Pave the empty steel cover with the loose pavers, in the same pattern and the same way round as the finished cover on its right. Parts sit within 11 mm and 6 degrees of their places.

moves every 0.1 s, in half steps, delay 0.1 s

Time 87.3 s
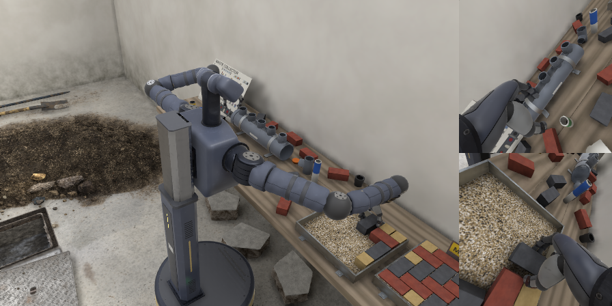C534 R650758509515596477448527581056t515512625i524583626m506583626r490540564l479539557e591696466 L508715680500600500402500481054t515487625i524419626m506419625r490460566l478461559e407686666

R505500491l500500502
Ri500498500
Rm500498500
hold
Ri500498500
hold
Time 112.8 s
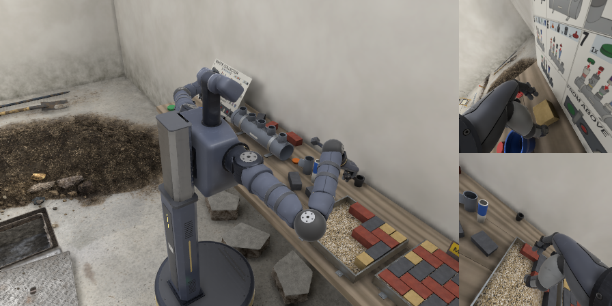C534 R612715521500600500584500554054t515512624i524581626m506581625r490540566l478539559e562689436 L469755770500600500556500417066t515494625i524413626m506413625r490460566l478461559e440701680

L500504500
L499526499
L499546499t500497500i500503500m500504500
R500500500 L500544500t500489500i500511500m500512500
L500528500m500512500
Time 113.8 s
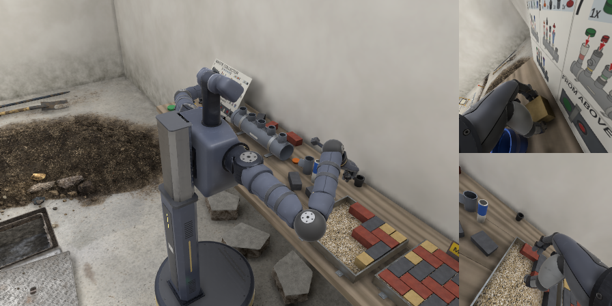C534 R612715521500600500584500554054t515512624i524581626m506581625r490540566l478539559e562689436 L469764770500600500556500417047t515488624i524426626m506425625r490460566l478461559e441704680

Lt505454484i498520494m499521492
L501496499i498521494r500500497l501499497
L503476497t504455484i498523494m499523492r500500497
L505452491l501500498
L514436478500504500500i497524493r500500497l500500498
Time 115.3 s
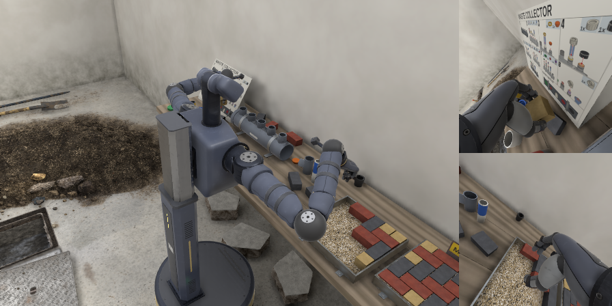C534 R612715521500600500584500554054t515512624i524581626m506581625r490540566l478539559e562689436 L496731736500600501537501407042t515484624i524427626m506427625r490458556l478458551e432695679

L564452423497514500500
L565460421499514499500
L568470419499514499500
L569482417500514500500
L569492417500516500500e551504509
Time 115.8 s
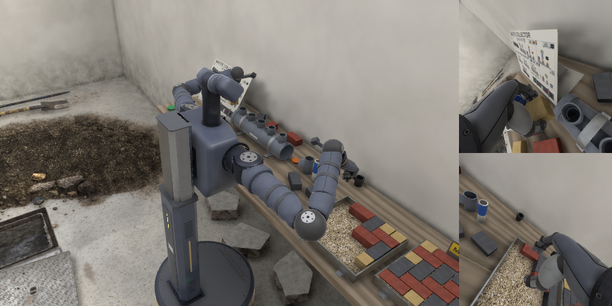C534 R612715521500600500584500554054t515512624i524581626m506581625r490540566l478539559e562689436 L513721715500600500525500403042t515484624i524427626m506427625r490458556l478458551e444696682

L568496416499516501500e554488508
L568494416497514500500e554470508
L568494416499514499500e557466505
Re499496499 L568494416500516500500e562466502
L568496416500516500500e566466498
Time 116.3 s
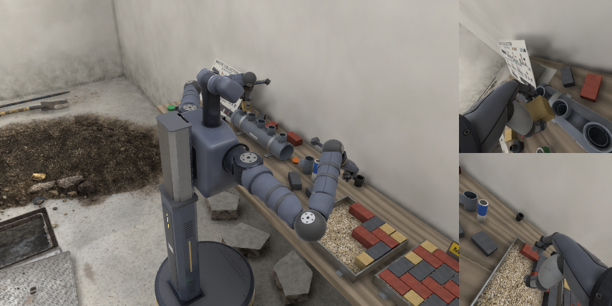C534 R612714521500600500584500554054t515512624i524581626m506581625r490540566l478539559e562689436 L532720692500600501511501401042t515484624i524427626m506427625r490458556l478458551e459690683

L568496416499516499500e573468493
L568494416497516500500e577470489
L568496416499514501500e576460485
L562498422500514500500e571446478
L556496432500512500500e560442476
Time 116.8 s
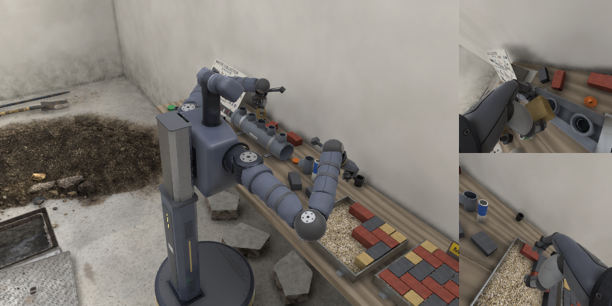C534 R612715521500600500584500554054t515512624i524581626m506581625r490540566l478539559e562689436 L550720670499600500496500400042t515484624i524427626m506427625r490458556l478458551e480679680

L541496448499510499500e544452478
L528498463499506499500e529464483
L513498482e514480491
L504498496
L500498500500502500500
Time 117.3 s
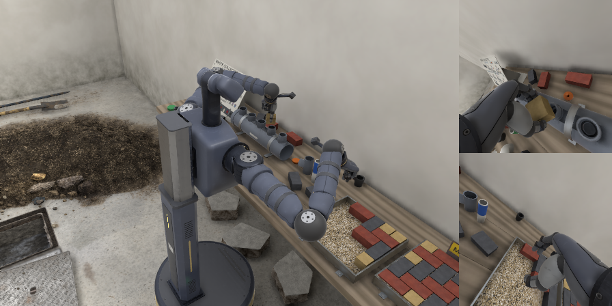C534 R612715521500600500584500554054t515512624i524581626m506581625r490540566l478539559e562689436 L558719659500600500491500400042t515484624i524427626m506427625r490458556l478458551e487671676

Lt502465490r499499500
hold
hold
B500500493
B500500481
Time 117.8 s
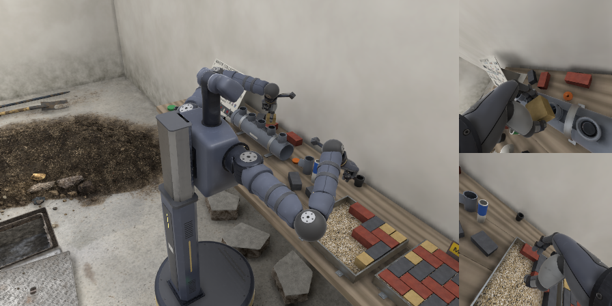C534 R612715521500600500584500554054t515512624i524581626m506581625r490540566l478539559e562689435 L558719659500600500490500401042t515484624i524427626m506427625r489457556l478458551e487671676

R500500497 L501498496 B500500466
R500500494 L502498494 B500500454
B500500443
R500500497 L501498498 B500500435
B500500429
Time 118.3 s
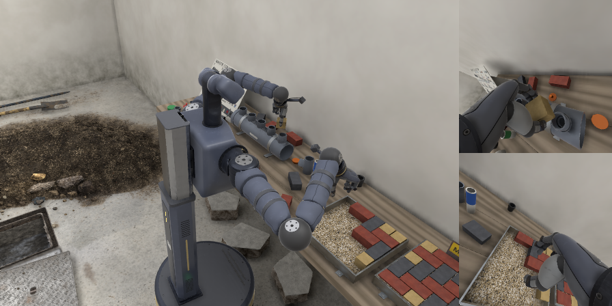C534 R606715499500600500592500540054t515512624i524581626m506581625r490540566l478539559e540689421 L576719644500600500474500403042t515484624i524427626m506427625r489457556l478458551e511671671

R499500497 B500500426
B500500425
L499498497 B500500427
B500500431
B500500439
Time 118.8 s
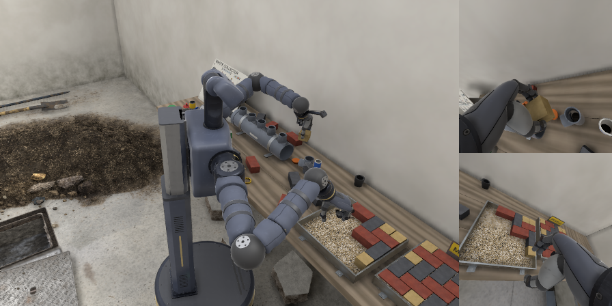C534 R589715465500600500599500514054t515512624i524581626m506581625r490540566l478539559e504689408 L599719612500600500449500414042t515484624i524427626m506427625r489457556l478458551e545671656

B500500449
L499498504 B500500461
R499498504 B500500473
R501498504 L499498504 B500500487
L499498504
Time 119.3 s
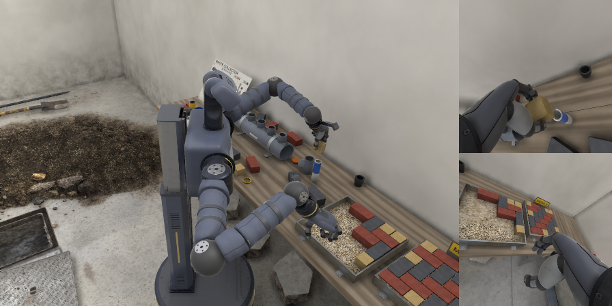C534 R575715448500600500600500498054t515512624i524581626m506581625r490540566l478539559e486689405 L608719592500600501436500423042t515484624i524427626m506427625r489457556l478458551e559671646

R502500502
hold
L498498500
hold
hold
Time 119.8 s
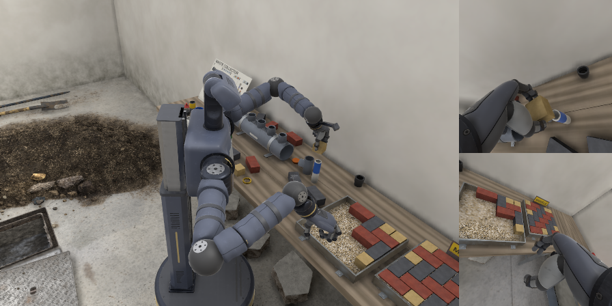C534 R576715448500600500600500498054t515512624i524581626m506581625r490540566l478539559e487689405 L608719593500600500436500423042t515484624i524427626m506427625r489457556l478458551e558671646

hold
L509498479500504500500e509486481
L519500454500508500500e518472460
L526508433500510500500e525464439
L531518422500510500500e530478432
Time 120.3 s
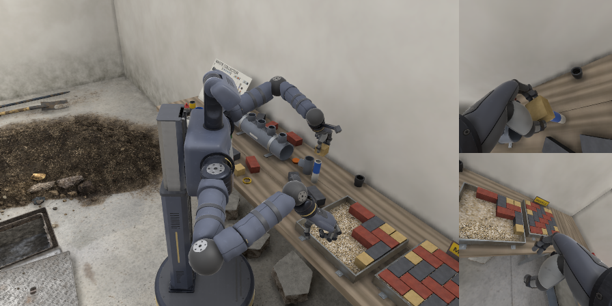C534 R576715448500600500600500498054t515512624i524581626m506581625r490540566l478539559e487689405 L612720584500600500432500426042t515484624i524427626m506427625r489457556l478458551e562667639

L534534416500512500500e537504424
L534548414500514500500e537522424
L536556414498514498500e535532424
L537558412498514498500e531536422
L535556412498514498500e527544421
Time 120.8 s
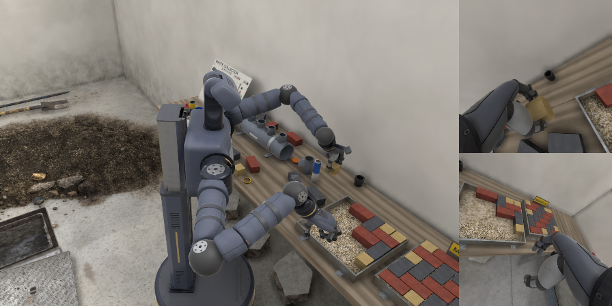C534 R576715448500600500600500498054t515512624i524581626m506581625r490540566l478539559e487689405 L622733561500600500424500435042t515484624i524427626m506427625r489457556l478458551e571672618

L534556414500514500500
L532552420500512500500
L528546429498510498500
L522538447498508498500
L515530466498506498500
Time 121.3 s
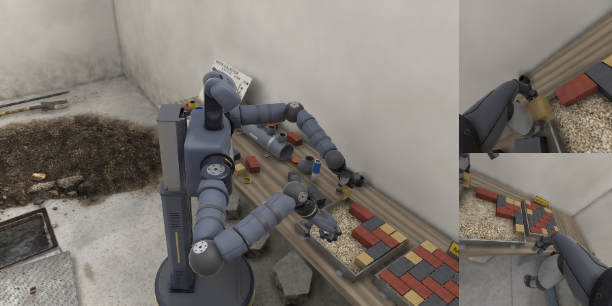C534 R576715448500600500600500498054t515512624i524581626m506581625r490540566l478539559e487689405 L630746541500600500418500443042t515484624i524427626m506427625r489457556l478458551e575683599

L506516485
L501504496
L500496502500500500500
hold
L500498500
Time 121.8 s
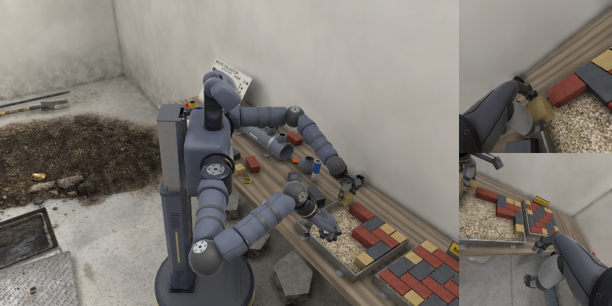C534 R576715448500600500600500498054t515512624i524581626m506581625r490540566l478539559e487689405 L630749539500600500417500445042t515484624i524427626m506427625r489457556l478458551e575684596

L500500500
L500504502
L499512504
L500536502500502500500
L500554500e501526494
L502550498e501524490
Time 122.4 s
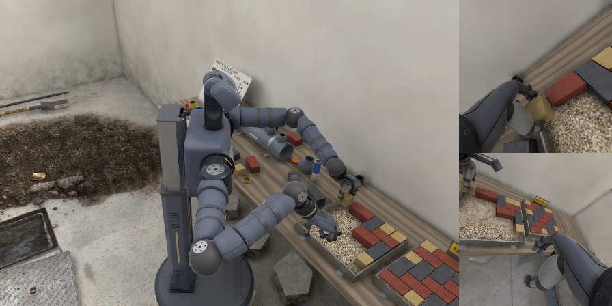C534 R576715448500600500600500498054t515512624i524581626m506581625r490540566l478539559e487689405 L630754539500600500416500445042t515484624i524427626m506427625r489457556l478458551e575688596

L503534496t501474494i499513497m500514496e499516490
L500518498t500491499i500505499m500505499
L498508500t500501500i500499500m500499500
Lt500502500i500498500m500498500
L500498500500500498500t500502500i500496500m500497500
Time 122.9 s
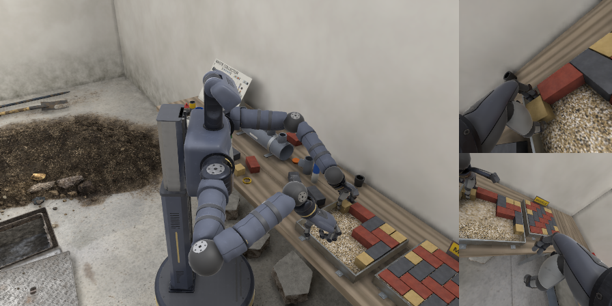C534 R576715448500600500600500498054t515512624i524581626m506581625r490540566l478539559e487689405 L631761539500600500416500445046t514487625i524426626m506426625r489457556l478458551e575691595

L498492500508500487500t500503500i500496500m500496500
Re500500502 L498486500518500476500t501504500i500494500m500494500r500500503l500500502e498500484
Re500500498 L498484498520500471500t501502500r500500504l501502505e498516484
L502486500518500470500t500499500r500501504l501503504e497526492
L515492510511500481500r501504505l501502504e500528502
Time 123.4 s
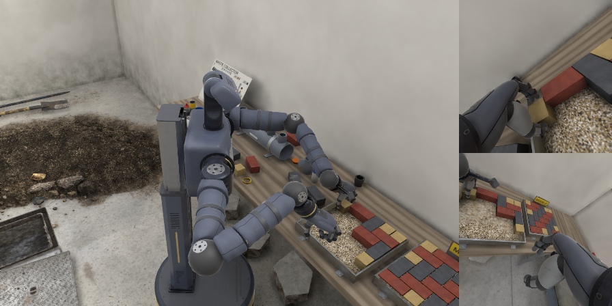C534 R576715448500600500600500498054t515512624i524581626m506581625r490540566l478539559e487688405 L631758539518598512418521447057t515491625i524419626m507419626r490457559l478459554e574693592

Re502504500 L526496518505500493500t500497500r501503504l500500503e499518510
L527500520t500496500r500501504
L522498515t500496500r500500502l500500502
L511502510
Lr500500501
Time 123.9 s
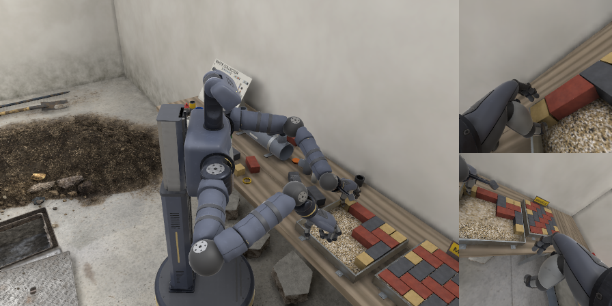C534 R576715448500600500600500498054t515512624i524581626m506581625r490540566l478539559e487689405 L637757543523596515419528448055t515489625i524419626m507418626r490460565l478460559e574696594

L502500502t500497500
hold
L502496502t500501500i500495500m500495500
L498476500t500505500i500493500m500493500
L494456501t500506500
L485446522498504502500
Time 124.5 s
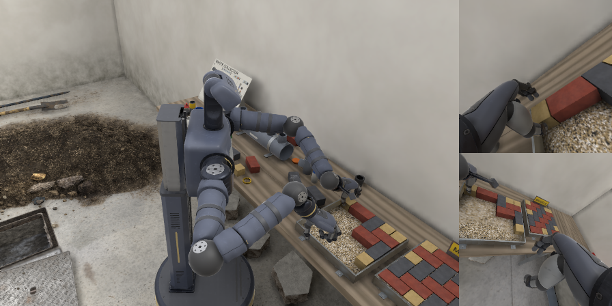C534 R576715448500600500600500498054t515512624i524581626m506581625r490540566l478539559e487689405 L637754543523596515420528448064t515492625i524413626m507413626r490460566l478461559e575693595

L477444549497506504500e500456575
L472440571497508506500e495448594
L466434580497510508500
L464428582497510508500
L464428582497510508500
